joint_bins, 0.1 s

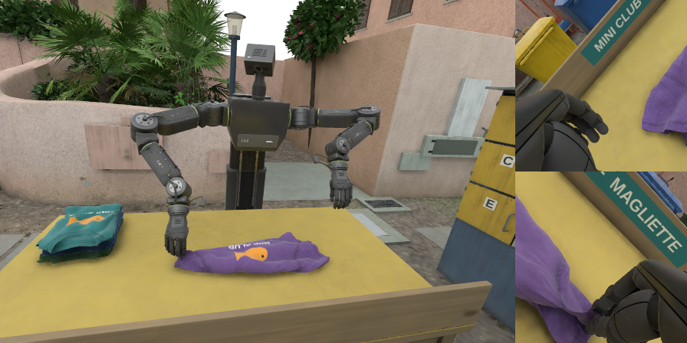R joints 77 61 -111 97 30 -35 75, 563 -307 818, 7 -1 -100, 100 0 7, 0, tips 13 37 104, 18 45 106, 3 39 106, -11 38 102, -23 39 92. L joints 108 58 -123 120 52 -50 68, 521 216 955, 0 0 -100, -98 19 0, 40, tips 12 -13 104, 18 -65 105, 4 -65 105, -11 -66 102, -24 -67 92. Torso joints 734. Base. Camera 1248 -251 1329, -92 22 -32, 21 97 7

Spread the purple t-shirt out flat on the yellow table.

131 127 125 132 125 124 133 0 128 128 128 128 128 128 128 128 128 128 128 128 128 128 128 129 129 128 129 129 128 127 126 128 128 128 128 128 128 128 128 128 128 128 128 128 128 128 127 130 123 128
